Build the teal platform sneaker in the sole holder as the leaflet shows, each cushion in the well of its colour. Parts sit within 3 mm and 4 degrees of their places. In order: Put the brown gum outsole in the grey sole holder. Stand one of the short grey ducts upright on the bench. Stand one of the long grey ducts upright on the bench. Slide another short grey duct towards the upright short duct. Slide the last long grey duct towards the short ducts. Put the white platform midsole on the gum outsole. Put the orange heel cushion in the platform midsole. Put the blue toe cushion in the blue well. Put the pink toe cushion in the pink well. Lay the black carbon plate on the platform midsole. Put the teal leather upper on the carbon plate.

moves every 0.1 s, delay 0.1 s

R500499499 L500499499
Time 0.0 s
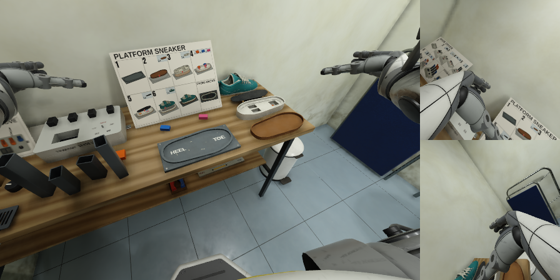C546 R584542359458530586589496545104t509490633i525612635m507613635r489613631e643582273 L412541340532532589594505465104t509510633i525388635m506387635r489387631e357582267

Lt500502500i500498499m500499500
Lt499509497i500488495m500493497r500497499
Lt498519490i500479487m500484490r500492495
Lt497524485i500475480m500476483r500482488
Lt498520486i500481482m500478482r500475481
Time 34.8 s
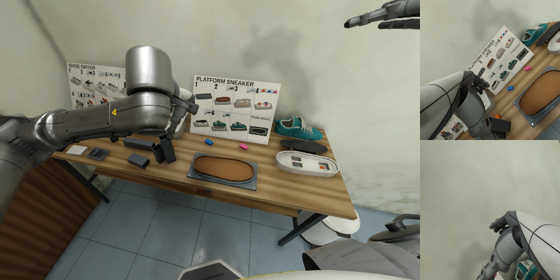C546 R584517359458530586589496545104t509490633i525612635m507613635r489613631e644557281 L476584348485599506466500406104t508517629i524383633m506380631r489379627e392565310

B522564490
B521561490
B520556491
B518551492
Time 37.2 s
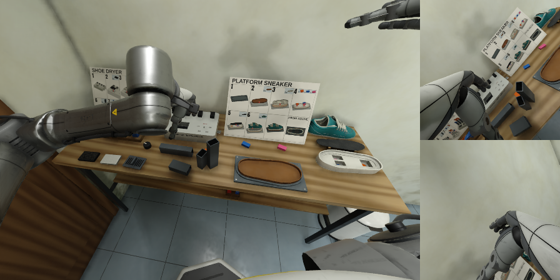C546 R584517359458530586589496545104t509490633i525612635m507613635r489613631e644558281 L476584348485599506466500406104t509510633i526387635m507387635r489457576e392565310

L499503499t501493501i500505501m500504500
L497511500t502490501i500509501m500507500
L494521501t502488501i500511501m500510501
L492533503t502489500i500511499m500511500
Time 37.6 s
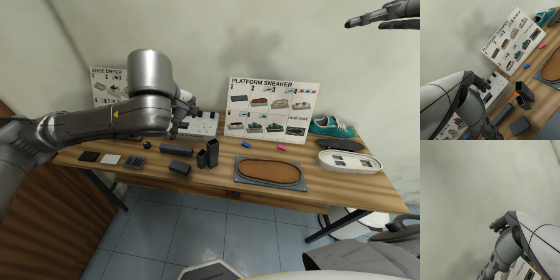C546 R584517359458530586589496545104t509490633i525612635m507613635r489613631e644558281 L476586348485599505466500406096t510504634i526393636m507391635r489457571e392567309

L490542503t502489500i500510499m500511500
L489547504t502489500i500510500m500511500
L489548504t501494500i500505500m500510500
L490549503t501496500i500505500m500505500
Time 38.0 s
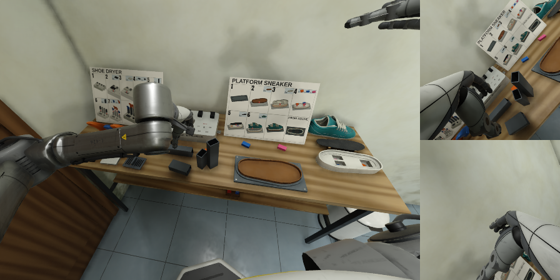C546 R584517359458530586589496545104t509490633i525612635m507613635r489613631e644558281 L473603350485599505466500406069t512491634i526406635m507405635r489457571e388578303

L492549502t500499500i500501500m500501500
L495549501t500492500i500504500m500502500r500500499e496525484
L497546500t500499500i500501500m500502500r500499500
L498539499t500501500r500500501
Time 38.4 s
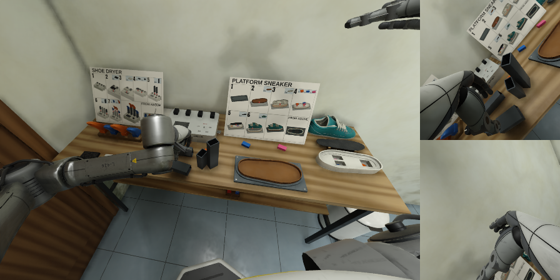C546 R584517359458530586589496545104t509490633i525612635m507613635r489613631e644558281 L470624351485599505466500406060t513486634i526411635m507410635r489457571e386590296

L499532499r500500501
L500524499
L500515499
L499507498
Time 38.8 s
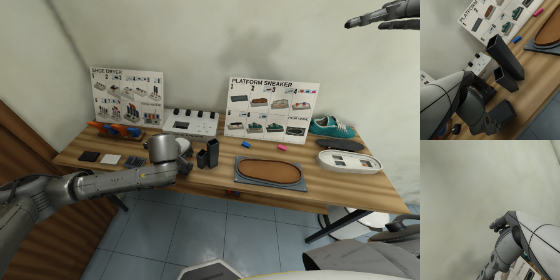C546 R584517359458530586589496545104t509490633i525612635m507613635r489613631e644558281 L469639352485599505466500406059t512487634i526412635m507411635r489457572e386598291

hold
hold
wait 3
L500498500
hold
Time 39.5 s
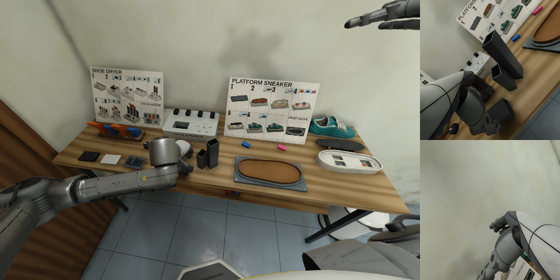C546 R584517359458530586589496545104t509490633i525612635m507613635r489613631e644558281 L469641351485599505466500406059t512487634i526412635m507411635r489457572e386599291

hold
hold
L499508499
L499518500
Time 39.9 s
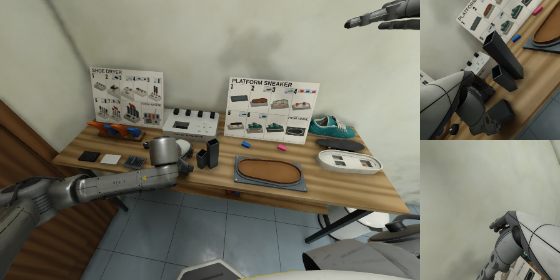C546 R584517359458530586589496545104t509490633i525612635m507613635r489613631e644558281 L469641352485599506466500406059t512487634i526411635m507411635r489457572e386599291

L499522500500501500500
L500521499
L500518499e501506496
L499514498
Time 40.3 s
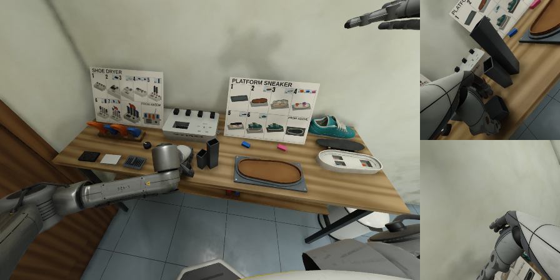C546 R584517359458530586589496545104t509490633i525612635m507613635r489613631e644558281 L469650352485599505465500406059t512487634i526411635m507411635r489457572e387603288

L499507499
hold
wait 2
Lt501496500i500504500m500503500
Lt501495500i500505500m500505500
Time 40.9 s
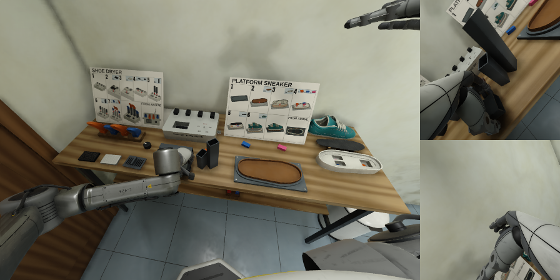C546 R584517359458530586589496545104t509490633i525612635m507613635r489613631e644558281 L469653352485599505465500406059t512487634i526412635m507412635r489457572e387605288

Lt501495500i500505500m500505500
Lt501496500i500505500m500505500
Lt501496500i500504500m500505500
Li500505500m500505500
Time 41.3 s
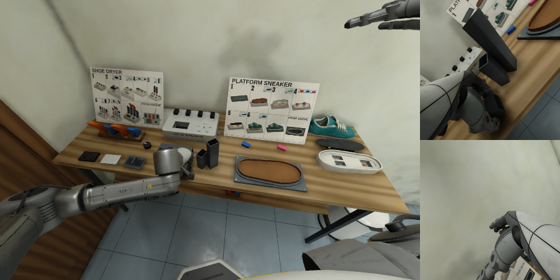C546 R584517359458530586589496545104t509490633i525612635m507613635r489613631e644558281 L469653352485599505465500406048t513482634i526417635m507417635r489457572e387605287

Lt501497500i500504500m500505500
Lt500501500i500504500m500505500
Lt500499500i500499500m500501500
Lt501492499i500502500m500502499r500500498
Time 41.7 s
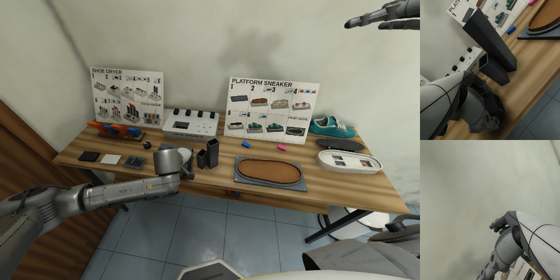C546 R584517359458530586589496545104t509490633i525612635m507613635r489613631e644558281 L469653352485599505465500406043t513481634i526422635m507423636r489457572e387604287

Lt501484497i499505499m500504498r500500497
Lt501482497i499508499m500507498r500500497
L499495499t501484497i499508498m500508497r500500497
L499487499t501484497i499510498m500510497r500500497
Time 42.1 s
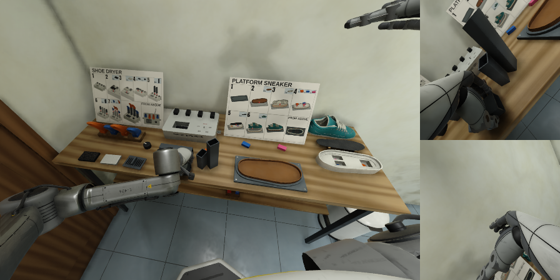C546 R584517359458530586589496545104t509490633i525612635m507613635r489613631e644558281 L469653352485599505465500406040t514478634i525422635m507422635r489457569e387605287

L498480500499500497500t501484497r500500497
L496476501498499494500t501483497r500500497
L494478502496498490500t501483497m499509498r500499497
L492483503495498486500t501483497i499508499r500499497
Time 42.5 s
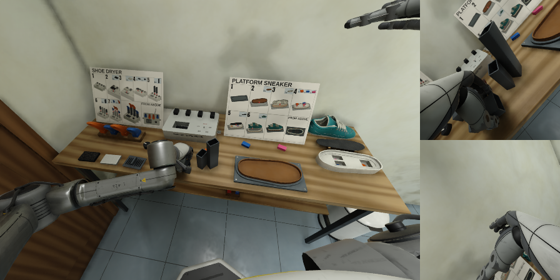C546 R584517359458530586589496545104t509490633i525612635m507613635r489613631e644558281 L469645352491600503466500406039t514478634i526423635m507422635r489456565e385602288

L491488503495498483500t501482497r500499497
L490490503495497483500t501482496
L490491504494497483500t501483496r500499498
L491492504494497482500t501483496i499509498e485496487
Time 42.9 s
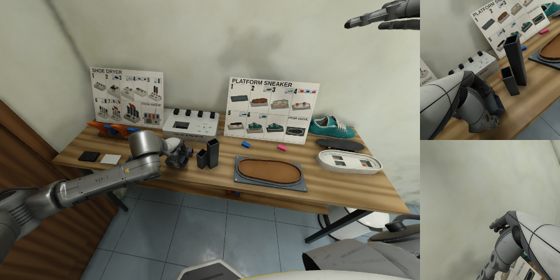C546 R584517359458530586589496545104t509490633i525612635m507613635r489613631e645558281 L466640354518598494470500405039t514478634i525422636m507422636r489455561e377600281

L491492504495497482500t501483496r500498499
L491492504496497482500t501483497
L491493503496497482500t501483496
L490494503496497482500t501483496
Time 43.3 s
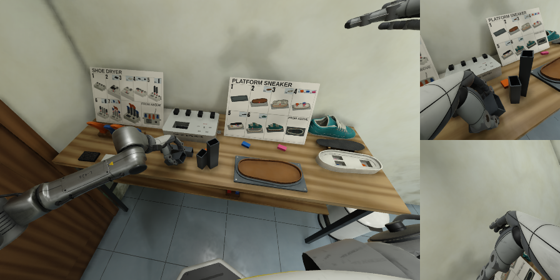C546 R584517359458530586589496545104t509490633i525612635m507613635r489613631e645558281 L464637356541591489474500404039t514478634i525423635m507422635r489453560e372599277

L491496503495497482500t501483496
L491497503496498483500t501483496
L491499503496498483500t501483497
L491501503496497482500t500483497
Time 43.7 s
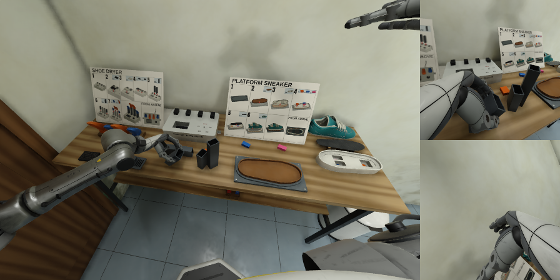C546 R584517359458530586589496545104t509490633i525612635m507613635r489613631e645558281 L461635357563576485477500403039t514478634i525423635m507423635r489453560e368600271

L491502503496497482500t500483497
L492503502497497482500t500482496
L492503502497497482500t500482496
L492504502496497482500t500482496
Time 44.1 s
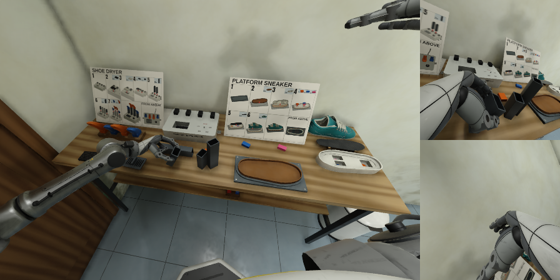C546 R584517359458530586589496545104t509490633i525612635m507613635r489613631e645558281 L459635359582556484481500402039t514478634i525423635m507423635r489453560e367601267

L492504503497497482500t500483496
L493504503497497483500t500483496
L494503502498497484500t500483496
L495502501498498485500t500483496
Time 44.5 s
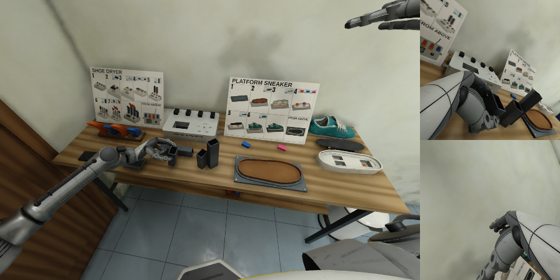C546 R584517359458530586589496545104t509490633i525612635m507613635r489613631e645558281 L456636361594532486485500401039t514478634i525423635m507423635r489453560e371609262

L496502500498499488500t500483497
L496502500499499492500t500483497
L497501500499499495500t500483497
Lt500482496i500508498
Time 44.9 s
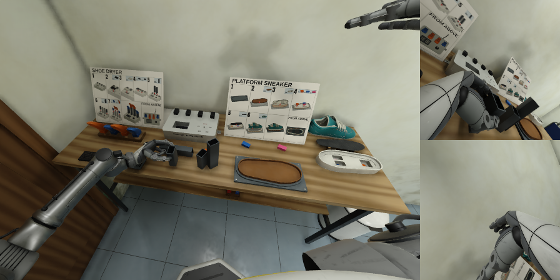C546 R584517359458530586589496545104t509490633i525612635m507613635r489613631e645558281 L455637362598517488488500401039t514478634i525423635m507423635r489453560e377618259

Lt500482496
Lt500482496
Lt500483496
L500502499t500483497
L500508499t500483497
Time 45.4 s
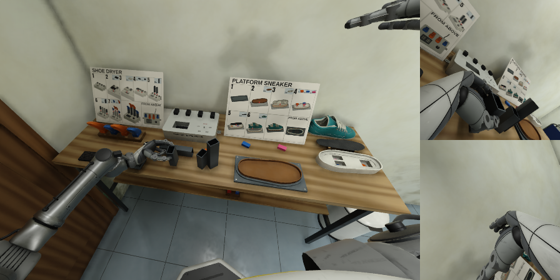C546 R584517359458530586589496545104t509490633i525612635m507613635r489613631e645558281 L455637362598516488488500401039t514478634i526423635m507423635r489453560e378619259

L500510499t500483497
L500507499501500500500t500482496
L500504499t500482496
Lt500482496
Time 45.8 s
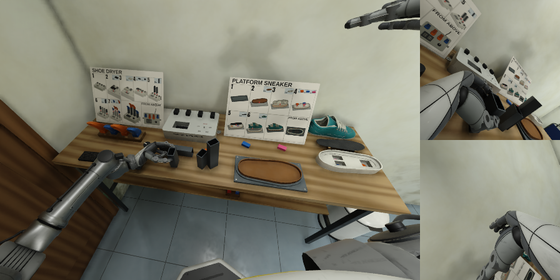C546 R584517359458530586589496545104t509490633i525612635m507613635r489613631e645558281 L455640362598516488488500401039t514478634i526423635m507423635r489453560e380620259

Lt500483496
Lt500483496
Lt500483496
L499499499t500491499i499504500m500504499
Lt500500501i500500501m500501500
Lt500501500i500499500m500499500
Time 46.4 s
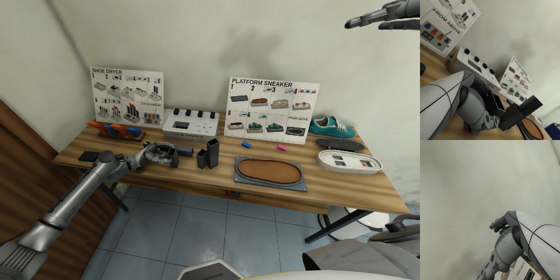C546 R584517359458530586589496545104t509490633i525612635m507613635r489613631e645558281 L455641362598516488488500401040t514478634i526423635m507423635r489453560e380621259

hold
Lt500500499i500499499m500499499
Li500499500m500499500
Lt499504500i500495500m500495500
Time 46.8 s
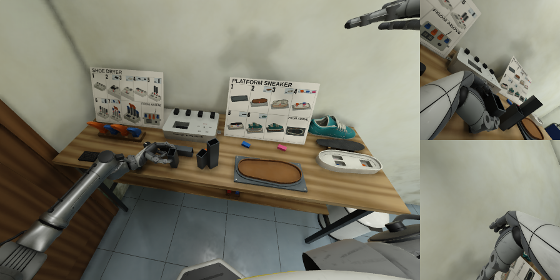C546 R584517359458530586589496545104t509490633i525612635m507613635r489613631e645558281 L455641362598516488488500401043t513481634i526421635m507421635r489453560e380621259

Lt499507500i500492500m500491500r500502505
Lt499506500
Lt500502500m500496500r500501506
Lr500501506
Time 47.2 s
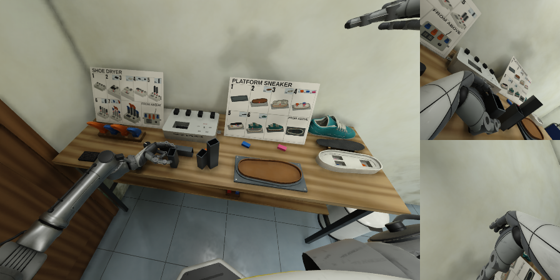C546 R584517359458530586589496545104t509490633i525612635m507613635r489613631e645558281 L455641362598516488488500401056t513486634i526414635m507413635r489455564e380621259

Lr500501505
L499495499r500501504
L500487499e493493503
L500481499e489489504
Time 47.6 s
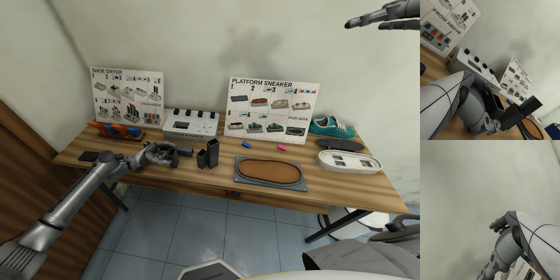C546 R584517359458530586589496545104t509490633i525612635m507613635r489613631e645558281 L455640362598516488488500401057t513486634i526413635m507412635r489456570e380621259

L499478499
L500476500501500504500
L503475502501501509500
L504478503501501514500
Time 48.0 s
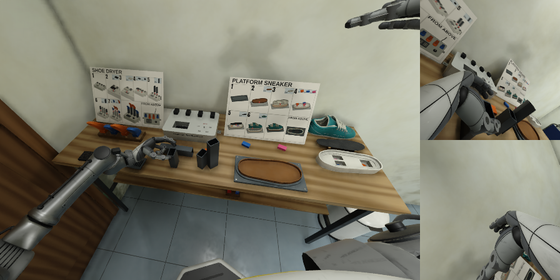C546 R584517359458530586589496545104t509490633i525612635m507613635r489613631e645558281 L455632362598518488488500401057t513486634i526413635m507412635r489456571e374614260

L505483504502500517500
L506487504503500518500
L507488505503501518500
L507488505503501519500
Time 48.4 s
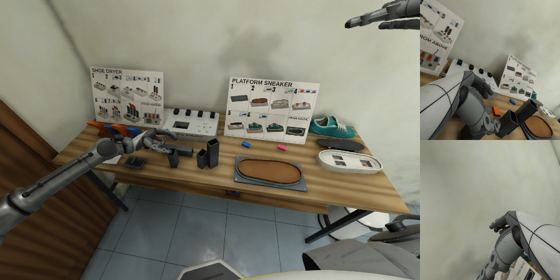C546 R584517359458530586589496545104t509490633i525612635m507613635r489613631e645558281 L457625364591541488487500401057t513486634i526413635m507412635r489456571e365597268

L507488504503500519500
L507489504503500519500
L507490505503500519500
L508490505503500519500
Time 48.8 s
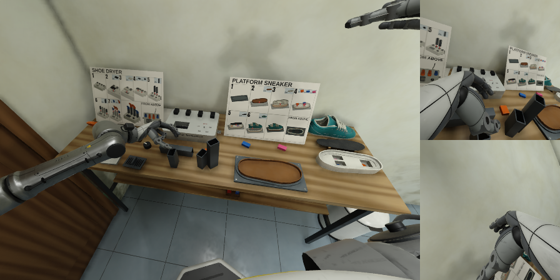C546 R584517359458530586589496545104t509490633i525612635m507613635r489613631e645558281 L460622367575565489486500401057t513486634i526413635m507412635r489456571e364588275

L508492505503501519500
L508494504503501519500
L507496505503501519500
L508498505503501519500
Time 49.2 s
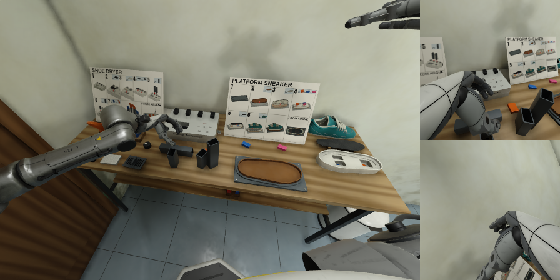C546 R584517359458530586589496545104t509490633i525612635m507613635r489613631e645558281 L462619369554584492485500401057t513486634i526413635m507412635r489456571e369583284

L508499505503500519500
L508501504503500519500
L508503504503501519500
L509504504504501519500
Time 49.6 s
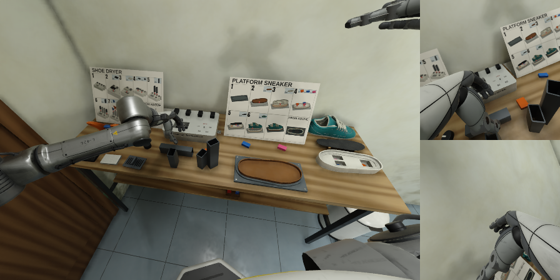C546 R584517359458530586589496545104t509490633i525612635m507613635r489613631e645558281 L465620372529596495485500401057t513486634i526413635m507412635r489456571e376579294

L509504504504501519500
L509507504503501519500
L508513505503500519500
L507521503503500516500e526500516
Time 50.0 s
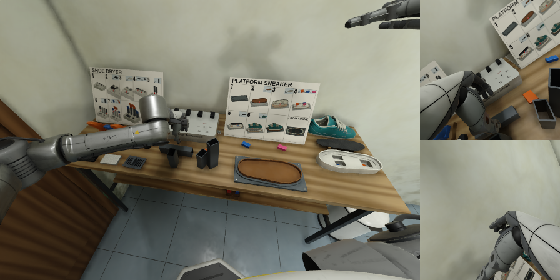C546 R584517359458530586589496545104t509490633i525612635m507613635r489613631e644558281 L467623374501600500484500401057t513486634i526413635m507412635r489456571e386575303

L504530501502500510500
L501531500
L499526499
L499515498
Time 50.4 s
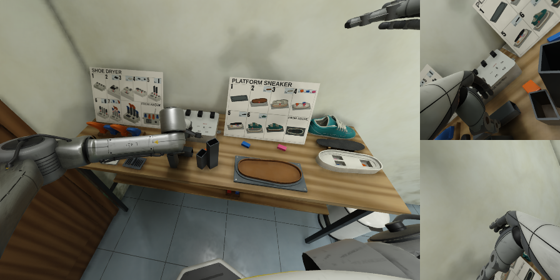C546 R584517359458530586589496545104t509490633i525612635m507613635r489613631e644558281 L469635376485599502484500401057t513486634i526413635m507412635r489456571e393579306

L499507498
L500501499
hold
hold
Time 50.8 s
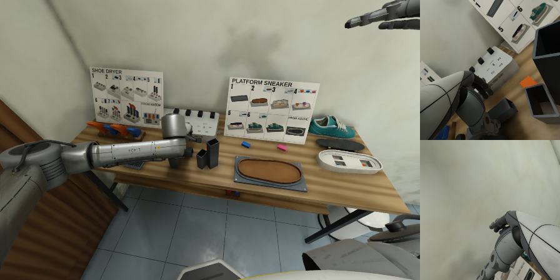C546 R584517359458530586589496545104t509490633i525612635m507613635r489613631e644558281 L469639376485599502484500401057t513486634i526413635m507412635r489456571e394582306

L499505499t501496500i500504500m500504500
L498512499t501495500i500505500m500505500
L498516499500500499500m500505500
L498516499t500501500i499500500m500501500
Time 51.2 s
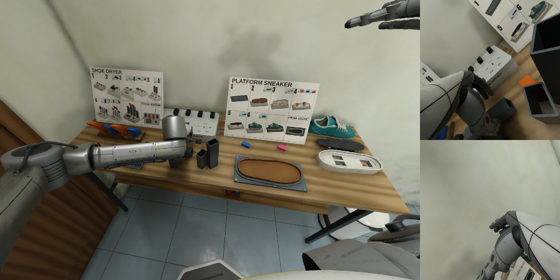C546 R584517359458530586589496545104t509490633i525612635m507613635r489613631e644558281 L469642376485599502484500401051t513483634i526416635m507415635r489456571e394583305

L499515498t500493500i499503500m500504499r500500499e502507498
L500513498t500500501i500501500m500502500r500501500
L499511499t500499500m500501500
L499510499t500491498i500505499m500505499r500500499
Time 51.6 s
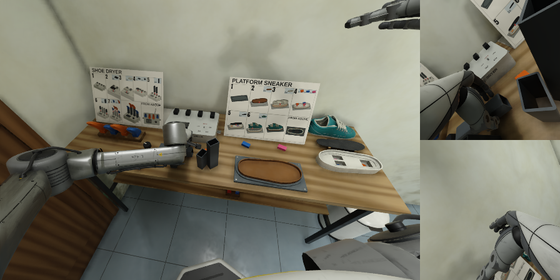C546 R584517359458530586589496545104t509490633i525612635m507613635r489613631e644558281 L468648376486599502484500401043t514479634i525419635m507420635r489456571e395586304

Lt500499500i500501500m500500501r500499500
Lm500499500r500500501
Lr500500501
hold
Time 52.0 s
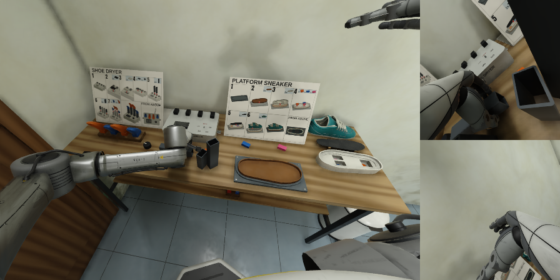C546 R584517359458530586589496545104t509490633i525612635m507613635r489613631e644558281 L468651376486599502484500401041t514477634i526420635m507420636r489456571e395588303

Lt500498500i500501500m500502500
Lt501494500i500504500m500505500
hold
Lt501495500i500504500m500505500
Lt501496500i500504500m500505500
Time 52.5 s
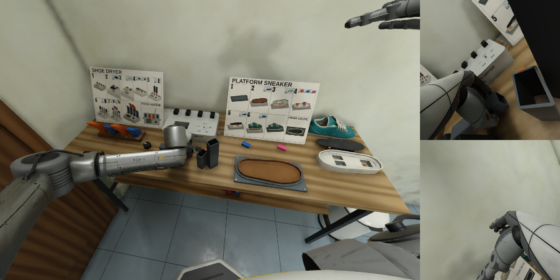C546 R584517359458530586589496545104t509490633i525612635m507613635r489613631e644558281 L468651376486599502484500401034t515474634i526423635m507424635r489457571e395588303

Lt501496500i500504500
Lt501496500i500504500m500505500
Lt500501500i500504500m500499500
Lt500496499i500501500m500502499
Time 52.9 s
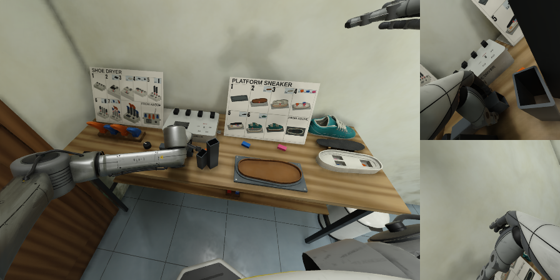C546 R584517359458530586589496545104t509490633i525612635m507613635r489613631e644558281 L468651376486599502484500401028t515472635i526428635m507427636r489457571e395588303

Lt501487497i499504499m500505498r500500498
Lt502479494i499507498m500509497r500500497
Lt502479494i499509498m499509497r500500497
L500498499t502480494i499510497m499511496r500500497
L499491499t502481494r500500497
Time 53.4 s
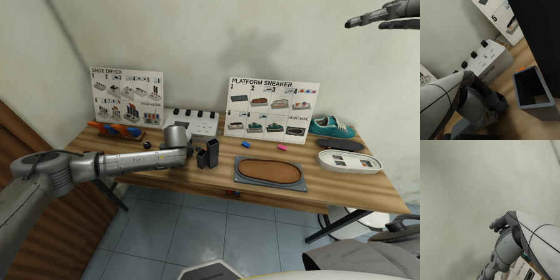C546 R584517359458530586589496545104t509490633i525612635m507613635r489613631e644558281 L468651376486599502484500401025t515469634i526428635m507428635r489456569e395588303

L499481499500500499500t502481494r500500497
L497473499499499496500t502480494m500510497r500500497
L494471499499497492500t502480494r500499497e486486498
L490473499499496488500t501480494r500499497
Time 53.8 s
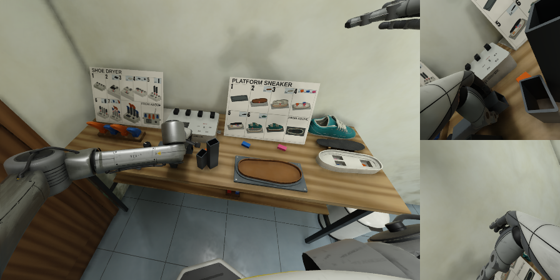C546 R584517359458530586589496545104t509490633i525612635m507613635r489613631e644558281 L468644376488599502484500401025t515469634i526428635m507428635r489456565e393585304

L489476499498495485500t501480494r500499497
L488480499497495483500t501480494m499510496
L488482499498494482500t501480494r500499498
L488482498499494482500t501480494r499498499
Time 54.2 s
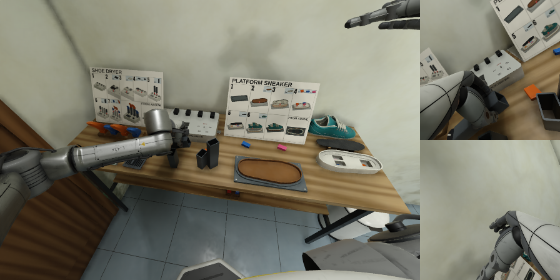C546 R584517359458530586589496545104t509490633i525612635m507613635r489613631e644558281 L465634376509600499491500400025t515470634i526428635m507428635r489455561e384583299

L488483498499494482500t501480494
L487484498500493482500t501480494
L487486498500492483500t501480494
L487488498501492484500t501480494
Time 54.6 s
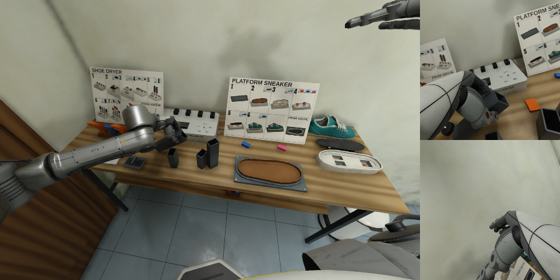C546 R584517359458530586589496545104t509490633i525612635m507613635r489613631e644558281 L461627376536593500501500400025t515470634i526428635m507428635r489453560e376586291

L487489497501491484500t501480494e488513479
L487491497502490484500t501480494e490515478
L487493497503490484500t501480494
L487494496503489485500t501480494
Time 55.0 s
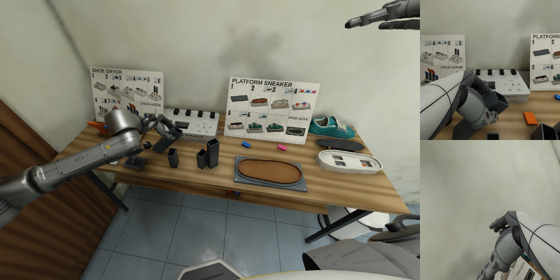C546 R584517359458530586589496545104t509490633i525612635m507613635r489613631e645558281 L457622375556582508514499401025t515470634i526428635m507428635r488453560e371591281

L487496496503488486500t501480494
L487497496504487486500t501480494
L488498496505487487500t501480494
L488499496505487487500t501480494
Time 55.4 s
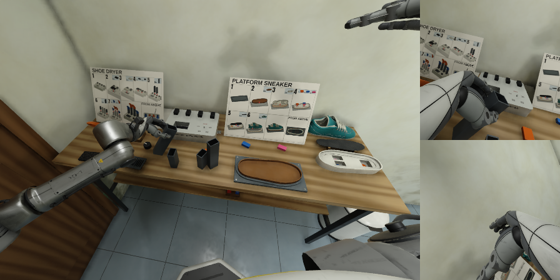C546 R584517359458530586589496545104t509490633i525612635m507613635r489613631e645558281 L452620375570568522531499405025t515470634i526428635m507428635r488453560e370603270

L489499496506487487500t501480494
L489499496506486488500t501480494
L490499495507486489500t501480494
L491500495507486489500t501480494
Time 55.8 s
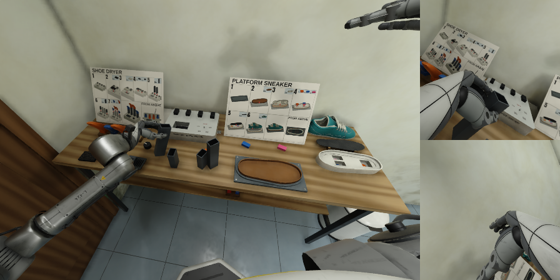C546 R584517359458530586589496545104t509490633i525612635m507613635r489613631e645558281 L447619375575552541549499413025t515470634i526428635m507428635r488453560e377618259

L492501495507485490500t501480494
L493502495507484491500t501480494e544536479
L494502495507483493500t501480494
L496503495507483494500t501480494
